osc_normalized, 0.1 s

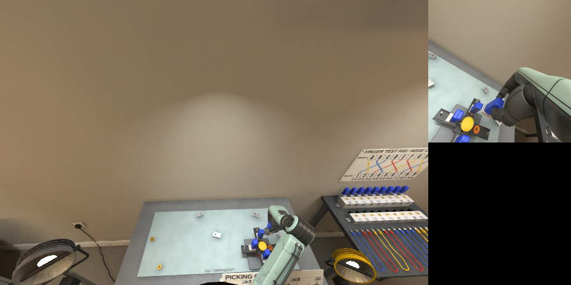R 504 -251 289, 0 0 -100, 100 -1 0, 11, tips 20 34 148, 22 73 150, 8 54 76, -13 52 68. Base. Camera 117 6 1070, 80 5 -60, 7 -100 0

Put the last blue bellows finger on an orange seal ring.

[-0.049, -0.054, -0.111, -0.003, 0.000, 0.051, 1.00, 0.000, 0.000, 0.000, 0.000, 0.000, 0.000, 0.000, 0.000, 0.000, 0.000, 0.000, 0.000, 0.000, 0.000, 0.000]
